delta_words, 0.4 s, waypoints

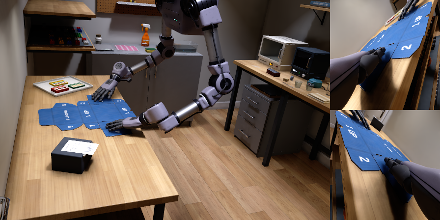R -265 699 1625, -9 98 -18, -43 -20 -88, 32, tips 55 104 75, 30 144 95, 5 156 98, -20 146 96, -44 120 88. L -102 699 1238, -19 98 6, 92 20 -33, 31, tips 55 -104 74, 30 -144 95, 5 -156 98, -20 -146 96, -44 -120 88. Base. Camera 1485, 4 40 92, 99 -11 0

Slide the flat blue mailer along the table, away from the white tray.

R right 36 down 5 away 11 tipaway 2 tipright 1 close 15t500500500i500497503m500493508r500497503l500502497 L right 32 down 5 away 7 cw 1 tipright 1 close 15t500501501i500503504m500509510r500501502l500498497 B500500500
